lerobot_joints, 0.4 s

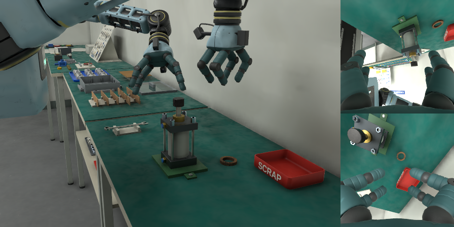R joints 117 18 -113 81 118 -81 32, 508 -60 199, -1 0 -100, 91 41 -1, 38, tips 19 -27 112, 19 27 112, -19 27 112, -19 -27 112. L joints 105 58 -112 105 -37 66 -1, 408 117 172, -28 -68 -68, 88 -47 11, 112, tips 18 66 131, 19 -66 131, -19 -66 131, -19 66 131. Torso joints 658. Base. Camera 120 -714 359, 35 89 -29, 93 -36 -1
{"right_j1.pos": 116.7, "right_j2.pos": 18.0, "right_j3.pos": -113.5, "right_j4.pos": 81.1, "right_j5.pos": 117.8, "right_j6.pos": -81.0, "right_j7.pos": 31.6, "right_grip.pos": 34, "right_thumb_x.pos": 18.7, "right_thumb_y.pos": -26.6, "right_thumb_z.pos": 111.7, "right_index_x.pos": 18.6, "right_index_y.pos": 27.3, "right_index_z.pos": 112.3, "right_middle_x.pos": -18.6, "right_middle_y.pos": 27.1, "right_middle_z.pos": 112.0, "right_ring_x.pos": -18.6, "right_ring_y.pos": -27.2, "right_ring_z.pos": 111.6, "left_j1.pos": 104.8, "left_j2.pos": 58.5, "left_j3.pos": -111.8, "left_j4.pos": 105.1, "left_j5.pos": -37.3, "left_j6.pos": 66.2, "left_j7.pos": -1.3, "left_grip.pos": 100, "left_thumb_x.pos": 18.4, "left_thumb_y.pos": 65.9, "left_thumb_z.pos": 131.1, "left_index_x.pos": 18.6, "left_index_y.pos": -66.2, "left_index_z.pos": 131.1, "left_middle_x.pos": -18.6, "left_middle_y.pos": -66.2, "left_middle_z.pos": 130.9, "left_ring_x.pos": -18.6, "left_ring_y.pos": 66.2, "left_ring_z.pos": 130.9, "t1.pos": 657.6, "forward.pos": 0.0, "left.pos": 0.0, "turn_left.pos": 0.0}

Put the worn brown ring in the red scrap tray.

{"right_j1.pos": 107.2, "right_j2.pos": 16.5, "right_j3.pos": -116.7, "right_j4.pos": 77.8, "right_j5.pos": 111.4, "right_j6.pos": -73.2, "right_j7.pos": 14.1, "right_grip.pos": 33, "right_thumb_x.pos": 18.7, "right_thumb_y.pos": -26.3, "right_thumb_z.pos": 111.0, "right_index_x.pos": 18.6, "right_index_y.pos": 26.7, "right_index_z.pos": 111.4, "right_middle_x.pos": -18.6, "right_middle_y.pos": 26.8, "right_middle_z.pos": 111.4, "right_ring_x.pos": -18.6, "right_ring_y.pos": -26.4, "right_ring_z.pos": 111.2, "left_j1.pos": 117.7, "left_j2.pos": 51.9, "left_j3.pos": -109.1, "left_j4.pos": 110.7, "left_j5.pos": -57.0, "left_j6.pos": 83.6, "left_j7.pos": -16.4, "left_grip.pos": 100, "left_thumb_x.pos": 18.4, "left_thumb_y.pos": 65.8, "left_thumb_z.pos": 131.2, "left_index_x.pos": 18.6, "left_index_y.pos": -66.2, "left_index_z.pos": 131.2, "left_middle_x.pos": -18.6, "left_middle_y.pos": -66.2, "left_middle_z.pos": 131.0, "left_ring_x.pos": -18.6, "left_ring_y.pos": 66.2, "left_ring_z.pos": 131.0, "t1.pos": 657.7, "forward.pos": 0.0, "left.pos": 0.0, "turn_left.pos": 0.0}
